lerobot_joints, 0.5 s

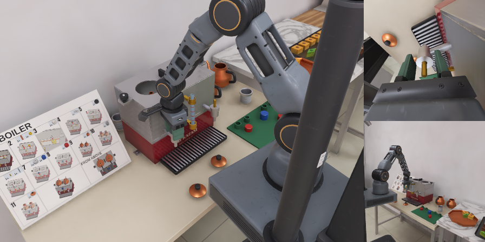R joints -20 32 116 0 32 -64, 439 141 897, 0 0 -100, 100 -9 0, 43. Torso joints 544. Base. Camera -268 540 1604, 66 -40 -63, -55 -83 -5
{"j1.pos": -20.4, "j2.pos": 32.4, "j3.pos": 116.1, "j4.pos": 0.3, "j5.pos": 31.7, "j6.pos": -64.4, "grip.pos": 46, "t1.pos": 543.6, "forward.pos": 0.0, "left.pos": 0.0, "turn_left.pos": 0.0}

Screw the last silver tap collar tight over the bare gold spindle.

{"j1.pos": -20.5, "j2.pos": 32.4, "j3.pos": 116.1, "j4.pos": 0.3, "j5.pos": 31.7, "j6.pos": -64.3, "grip.pos": 0, "t1.pos": 543.6, "forward.pos": 0.0, "left.pos": 0.0, "turn_left.pos": 0.0}
